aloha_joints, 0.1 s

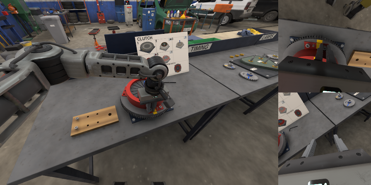R joints 96 123 -83 120 -89 52 3, 343 -531 228, 76 -7 -64, -9 -100 0, 60. L joints 91 5 -97 92 -89 83 -79, 386 -53 76, 0 0 -100, -26 97 0, 11. Torso joints 421. Base. Head 0 44. Camera 122 0 438, 72 0 -70, 0 -100 0
[1.590, 0.096, -1.689, 1.602, -1.551, 1.456, -1.377, 0.10, 1.678, 2.150, -1.453, 2.098, -1.556, 0.907, 0.049, 0.54, 0.421, 0.000, 0.000, 0.000, 0.000, 0.769]

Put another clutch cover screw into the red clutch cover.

[1.589, 0.096, -1.689, 1.602, -1.551, 1.456, -1.378, 0.00, 1.678, 2.149, -1.454, 2.097, -1.557, 0.906, 0.049, 0.54, 0.421, 0.000, 0.000, 0.000, 0.002, 0.769]
